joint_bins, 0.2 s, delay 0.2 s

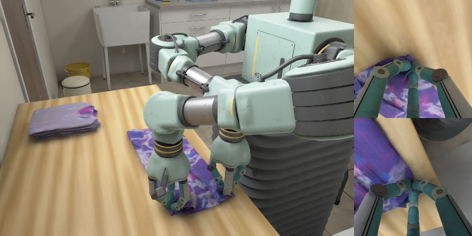R joints 91 -15 -97 93 -121 100 137, 331 183 18, 0 0 -100, -52 86 0, 5, tips 0 -13 147, 6 3 148, -9 7 147. L joints 106 35 -120 106 -105 79 45, 482 182 19, 0 0 -100, 100 2 0, 2, tips 0 5 148, 11 -6 148, -9 -5 147. Torso joints 264. Base. Camera 637 631 509, -32 -81 -49, -93 36 0

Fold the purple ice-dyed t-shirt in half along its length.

128 128 128 128 128 128 128 13 128 141 121 113 119 115 143 119 116 128 128 128 128 128 128 128 44 128 128 128 128 128 128 128 128 129 128 128 128 128
